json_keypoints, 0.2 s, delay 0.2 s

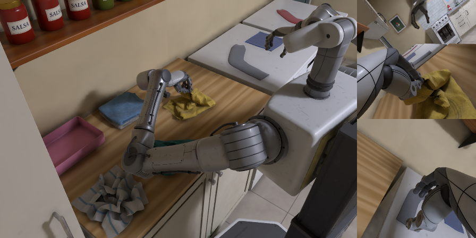R 481 -452 204, 17 1 -99, 98 9 17, 59, tips 12 13 134, 25 88 135, 6 89 136, -12 89 131. L 614 -25 97, 1 -45 -89, -2 89 -45, 0, tips 20 -54 129, 25 -60 135, 6 -61 135, -11 -55 131. Base. Camera -223 695 915, 58 -47 -67, -63 -78 0
{"right": {"points": [460.5, -454.3, 321.8, 442.3, -456.2, 196.8, 519.9, -448.8, 210.5], "thumb": [12.5, 13.4, 134.3], "index": [24.8, 88.2, 135.5], "middle": [6.1, 89.3, 135.5], "ring": [-11.6, 89.5, 131.4]}, "left": {"points": [612.8, 28.5, 204.1, 613.4, -16.3, 92.3, 613.7, -34.1, 101.2], "thumb": [19.5, -53.9, 129.1], "index": [24.9, -59.7, 135.4], "middle": [6.1, -61.3, 135.5], "ring": [-10.9, -54.8, 131.0]}, "base": [0.0, 0.0, 0.000]}

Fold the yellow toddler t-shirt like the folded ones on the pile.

{"right": {"points": [460.4, -454.0, 322.0, 442.1, -456.0, 196.9, 519.8, -448.6, 210.6], "thumb": [12.6, 13.1, 134.3], "index": [24.8, 88.5, 135.7], "middle": [6.2, 89.6, 135.5], "ring": [-11.6, 89.3, 131.4]}, "left": {"points": [613.1, 52.6, 189.0, 613.2, 5.2, 78.3, 613.5, -12.5, 87.7], "thumb": [21.5, -75.9, 116.1], "index": [21.2, -38.6, 124.5], "middle": [6.0, -48.3, 129.3], "ring": [-11.0, -54.7, 131.0]}}
